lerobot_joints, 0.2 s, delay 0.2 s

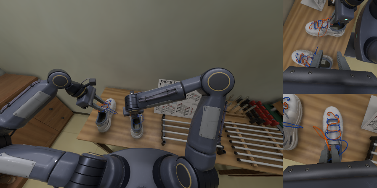R joints -8 45 54 114 -70 66 87, 364 52 982, 31 6 -95, 20 -98 1, 8. L joints 77 50 116 110 -41 90 -39, 349 224 1098, 5 -44 -90, -99 -11 0, 40. Torso joints 526. Base. Head 0 49. Camera 50 2 1537, 66 0 -75, 0 -100 0
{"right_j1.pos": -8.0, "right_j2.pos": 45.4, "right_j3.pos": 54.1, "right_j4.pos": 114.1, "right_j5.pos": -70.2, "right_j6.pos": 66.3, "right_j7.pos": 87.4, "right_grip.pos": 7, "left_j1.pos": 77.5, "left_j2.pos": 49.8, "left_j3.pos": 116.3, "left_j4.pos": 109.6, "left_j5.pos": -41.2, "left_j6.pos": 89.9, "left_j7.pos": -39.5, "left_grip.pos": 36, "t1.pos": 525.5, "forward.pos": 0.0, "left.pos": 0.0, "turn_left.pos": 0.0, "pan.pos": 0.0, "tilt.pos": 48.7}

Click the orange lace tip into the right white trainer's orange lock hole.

{"right_j1.pos": -8.2, "right_j2.pos": 45.3, "right_j3.pos": 54.1, "right_j4.pos": 114.2, "right_j5.pos": -69.9, "right_j6.pos": 66.4, "right_j7.pos": 87.6, "right_grip.pos": 0, "left_j1.pos": 77.4, "left_j2.pos": 49.8, "left_j3.pos": 116.3, "left_j4.pos": 109.6, "left_j5.pos": -41.2, "left_j6.pos": 89.9, "left_j7.pos": -39.5, "left_grip.pos": 36, "t1.pos": 525.5, "forward.pos": -0.1, "left.pos": 0.0, "turn_left.pos": 0.0, "pan.pos": 0.0, "tilt.pos": 48.7}
